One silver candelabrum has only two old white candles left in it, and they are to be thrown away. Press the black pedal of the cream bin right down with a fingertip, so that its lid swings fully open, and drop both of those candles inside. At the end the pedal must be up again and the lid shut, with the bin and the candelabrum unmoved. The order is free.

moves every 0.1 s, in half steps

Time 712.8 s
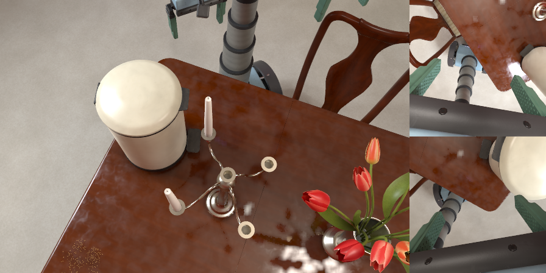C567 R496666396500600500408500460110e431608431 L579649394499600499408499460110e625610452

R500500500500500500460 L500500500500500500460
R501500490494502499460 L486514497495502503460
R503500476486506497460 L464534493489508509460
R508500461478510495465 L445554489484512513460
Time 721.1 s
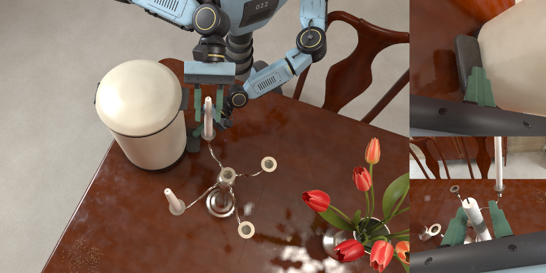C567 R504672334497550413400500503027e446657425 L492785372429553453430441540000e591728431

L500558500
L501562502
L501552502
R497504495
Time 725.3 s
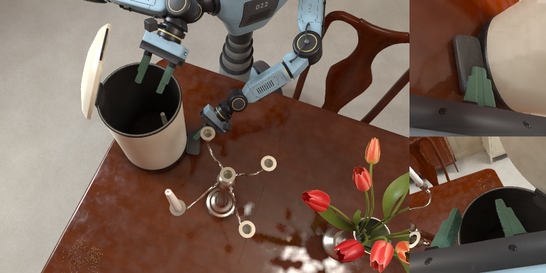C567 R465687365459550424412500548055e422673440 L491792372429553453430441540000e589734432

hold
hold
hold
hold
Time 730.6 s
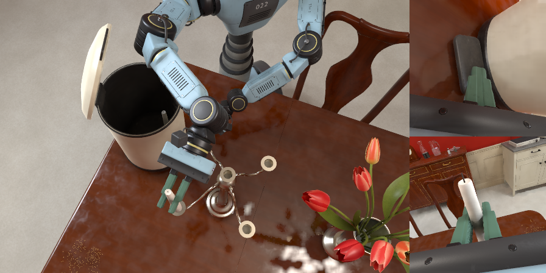C567 R482675283459527413409500542015e468675395 L491792372429553453430441540000e589734432

hold
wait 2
R498478497
R497456499499502498500
R494448516499510498500e519486504
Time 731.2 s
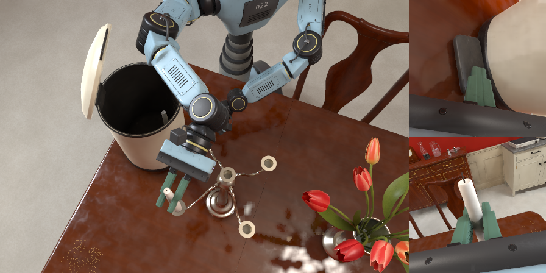C567 R482671283459527413409500542015e470674395 L491792372429553454430441540000e589734432

R489458534500518500500e513488506
R484474552502528499500e504486509
R481488565502534499500e498484511
R480494575500538500500e496482512
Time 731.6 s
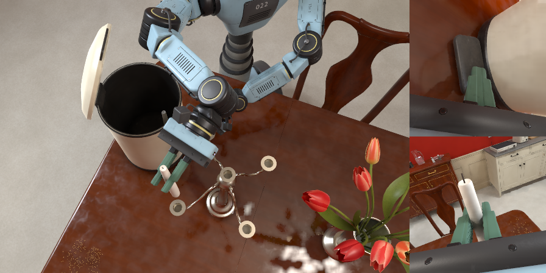C567 R479664294444527422419500558015e471671397 L491792372429553454430441540000e589734432

R478496582500540500500e496482515
R478498589502540499500e492480517
R478498596502538499500e486480519
R475498603502536499500e475480524
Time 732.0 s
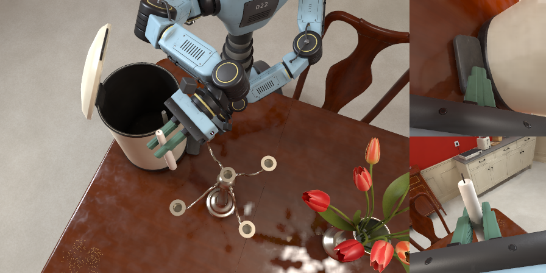C567 R475662314425527440438500578015e469667401 L491792372429553453430441540000e589734432

R472500610502534499500e466480528
R469500609500526500500e458472542
R464500605500518500500e458452566
R453502599e447450583
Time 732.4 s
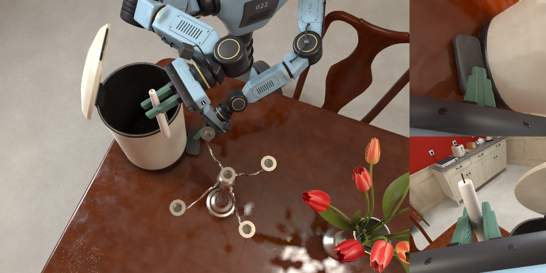C567 R469662337415526454453501588015e460660411 L491792372429553454430441540000e589734432

R444508592502502499500e431468584
R444534578502496499500e422494571
R453560560502492499500e427510556
R472582533e456510534
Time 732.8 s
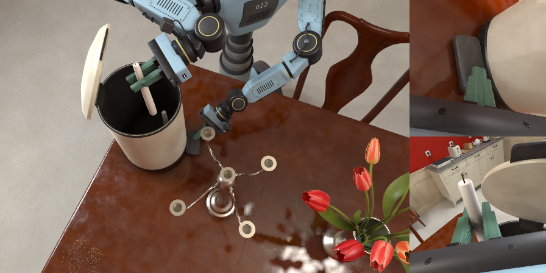C567 R458667354416526452450500587015e445657426 L491792372429553453430441540000e589734432

R488594511e486502512
R499586498e504496499
R501566497e506500494
R498536497
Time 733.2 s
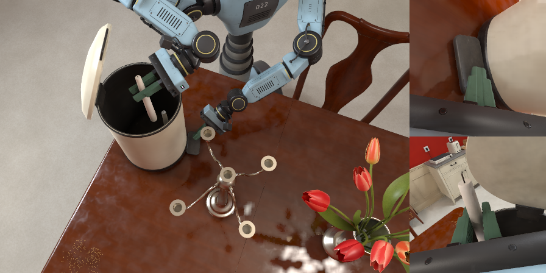C567 R456684356416526452450500587015e444657427 L491792372429553453430441540000e589734432

R498514497
hold
hold
R498502497500500500540
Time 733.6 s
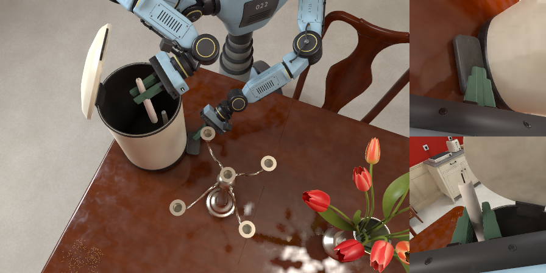C567 R456686356416527452450500587015e443658427 L491792372429553453430441540000e589734432

R498502497500500500540
R499502498500500500540
R501502497500500500530
hold
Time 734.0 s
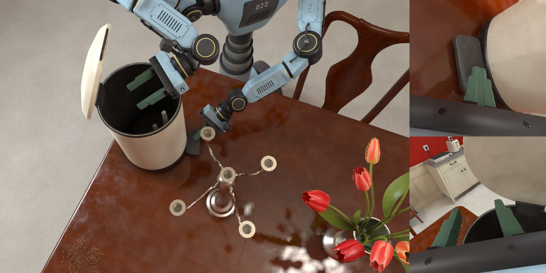C567 R456686356416527452450500587059e443658427 L491792372429553453430441540000e589734432

hold
hold
hold
hold
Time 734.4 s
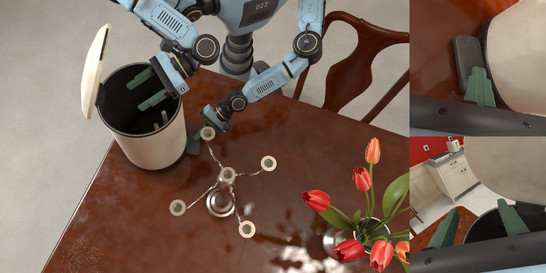C567 R456686356416527452450500587060e443658426 L491792372429553453430441540000e589734432

hold
hold
hold
hold
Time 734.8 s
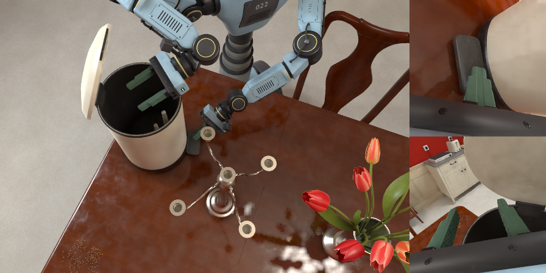C567 R456686356416527452450500587060e443658426 L491792372429553453430441540000e589734432

hold
hold
hold
R514480488500496500500
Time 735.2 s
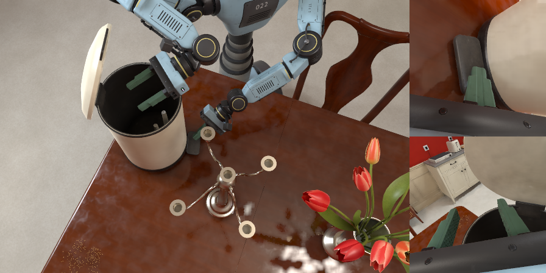C567 R457686356416527452450500587060e443658426 L491792372429553453430441540000e589734432

R532458476498492504500
R549440470496488505500
R556432465496486505500
R558426464496484508500e543478496
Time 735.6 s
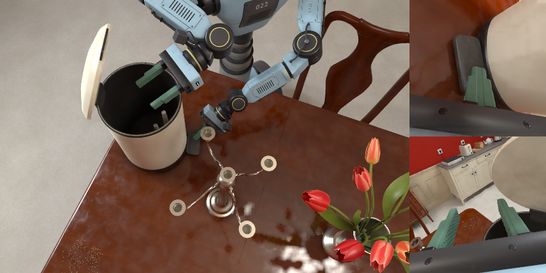C567 R467672350420522444443501582060e451652427 L491792372429553453430441540000e589734432

R559426463496484508500e534492482 L503518501
R557430462494484506500e533496481 L503498501
R552434466494486506500e529500478 L504472502
R544442476496488505500e522506476 L512442507e525460491
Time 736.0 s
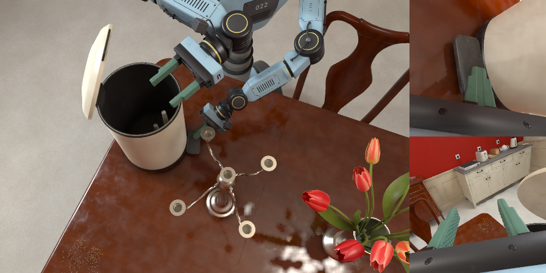C567 R479657343426517435434500575060e459651423 L492788372430554454429442539000e590731431

R534458482498492504500e513508477 L520430513e542458491
R517478489e507506486 L537446523
L550464532
L550478532
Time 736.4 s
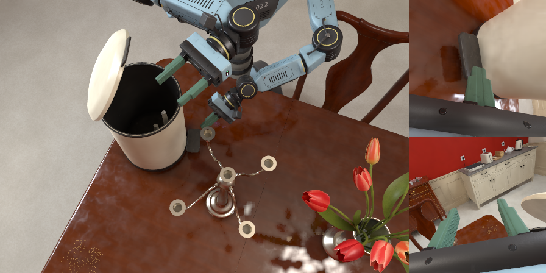C567 R483653341427515433432500574060e461652419 L501777377430555454429442539000e602725430

R501500502 L538484525
L520492513
L506498506
hold
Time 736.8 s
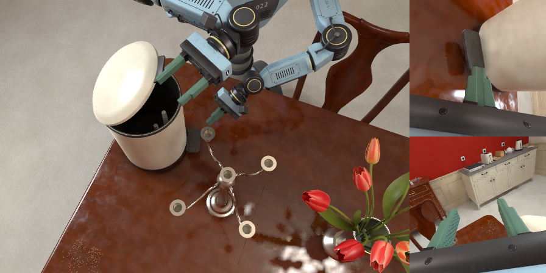C567 R483653341427515433432500574060e461652419 L504776380430555454429442539000e609725431

hold
hold
hold
R500500500
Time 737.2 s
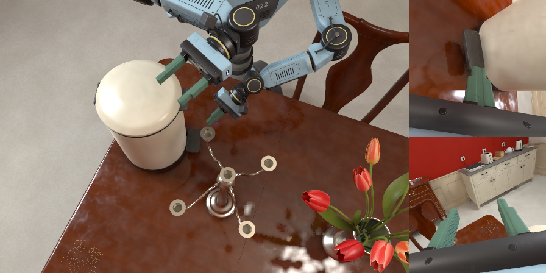C567 R483653341427515433432500574060e461652420 L504776380430555454429442539000e609725431

R501498502
hold
hold
hold
L520488513500500500540
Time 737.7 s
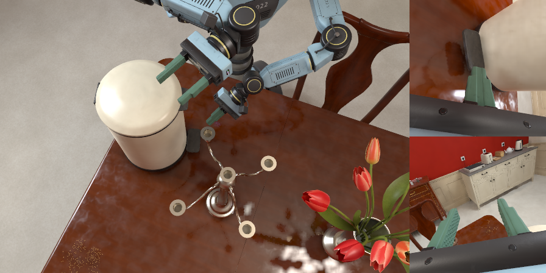C567 R483653341427515433432500574060e461652420 L504776380430555454429442539000e609725431

L544474526500500500540
L562466536500500500540
R503500501 L563464540501500502540
L554468534500500500540
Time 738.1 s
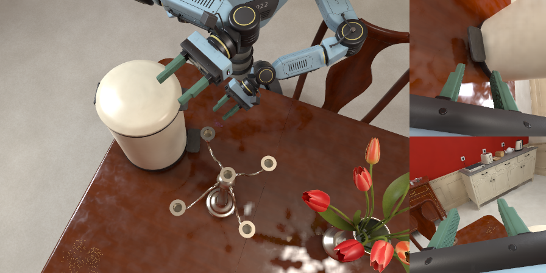C567 R483653341427515433432500574060e461652420 L516769387430555454429442539048e623722435

L540476528500500500540
L522486514
L508494504
hold
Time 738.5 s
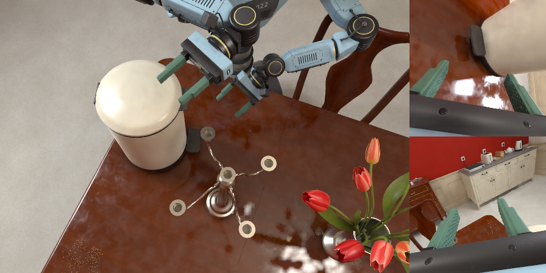C567 R483653341427515433432500574060e461652420 L521766391430554454429442539088e629720437

hold
hold
hold
hold
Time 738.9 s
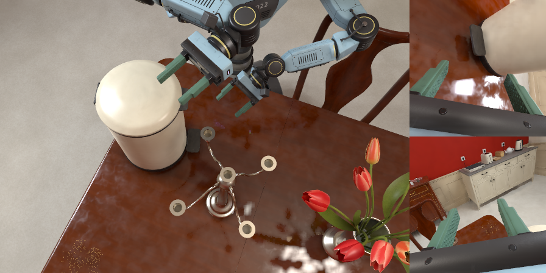C567 R483653341427515433432500574060e461652420 L521766391430555454429442539088e629720437

hold
hold
hold
hold
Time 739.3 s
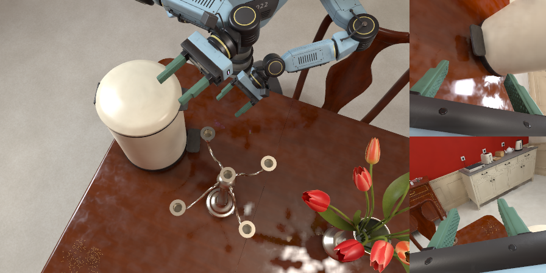C567 R483653341427515433432500574060e461652420 L521766391430555454429442539088e629720437

done
